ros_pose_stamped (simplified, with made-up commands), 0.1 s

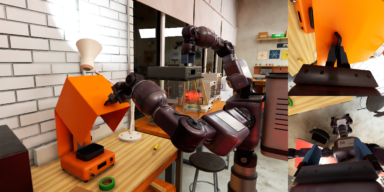R 381 74 642, 0 0 -100, 0 -100 0, 94. L 597 517 448, 81 2 -59, 59 0 81, 10. Camera -58 1181 632, 56 -81 -17, -82 -57 0
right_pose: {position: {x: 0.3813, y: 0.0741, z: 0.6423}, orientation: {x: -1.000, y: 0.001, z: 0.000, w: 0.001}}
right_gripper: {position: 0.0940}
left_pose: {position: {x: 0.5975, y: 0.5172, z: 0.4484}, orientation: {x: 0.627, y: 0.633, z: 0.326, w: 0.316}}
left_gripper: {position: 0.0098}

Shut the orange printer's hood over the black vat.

right_pose: {position: {x: 0.3818, y: 0.0738, z: 0.6422}, orientation: {x: -1.000, y: 0.001, z: 0.000, w: 0.001}}
left_pose: {position: {x: 0.5937, y: 0.5166, z: 0.4049}, orientation: {x: 0.619, y: 0.626, z: 0.339, w: 0.332}}
left_gripper: {position: 0.0001}
